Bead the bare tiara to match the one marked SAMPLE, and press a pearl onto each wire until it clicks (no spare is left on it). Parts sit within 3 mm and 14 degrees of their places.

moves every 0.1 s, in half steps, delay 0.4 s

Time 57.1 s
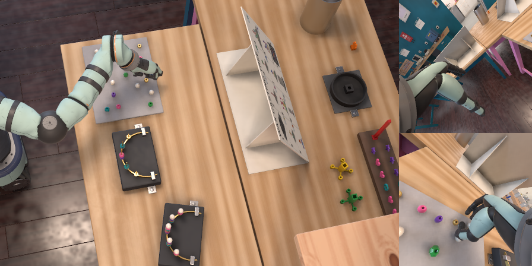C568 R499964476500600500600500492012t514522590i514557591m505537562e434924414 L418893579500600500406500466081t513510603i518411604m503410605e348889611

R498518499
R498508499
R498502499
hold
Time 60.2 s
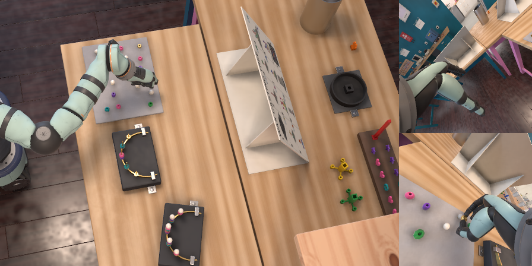C568 R495959462501600500600499494004t514527590i515550591m505537559e428919399 L418893579500600500406500466081t513510603i518411604m503410605e348889611

R472470397499496502500
R471478401500496500500
R474492412500496500500
R479506430
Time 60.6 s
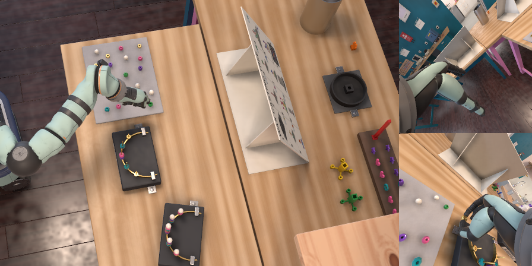C568 R489950441500600500600500497004t514527590i515550591m505537559e415910382 L418893579500600500406500466081t513510603i518411604m503410605e348889611

R488514460
R494516484
R497510495
hold
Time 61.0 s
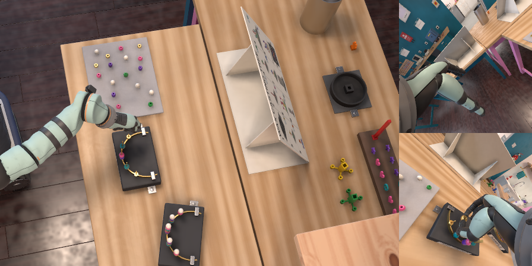C568 R484948420501600500600499500004t514527590i515550591m505537559e400900372 L418893578500600500406500466081t513510603i518411604m503410605e348889611

R496496499
hold
hold
hold
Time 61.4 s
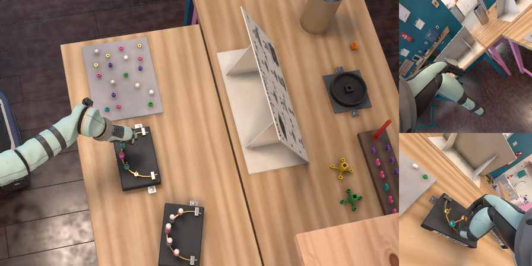C568 R483951416500600500600500500004t514527590i515550591m505537559e399900372 L419893579500600500406500466081t513510603i518411604m503410605e348889611

hold
R497496503
R497496503
hold
hold
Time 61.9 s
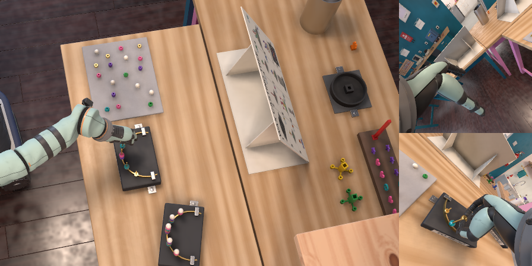C568 R483951416500600500600500500004t514527590i515550591m505537559e399900372 L418893579500600500406500466081t513510603i518411604m503410605e348889611

R498500499
R498502499
R498504501
R498506501
R498510499
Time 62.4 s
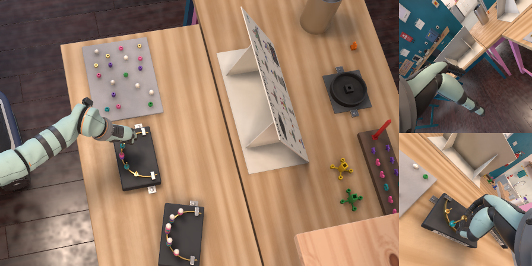C568 R483951416500600500600500500004t514527590i515550591m505537559e399900372 L418893579500600500406500466081t513510603i518411604m503410605e348889611

R498514499
R498518501
R496522501
R496518499
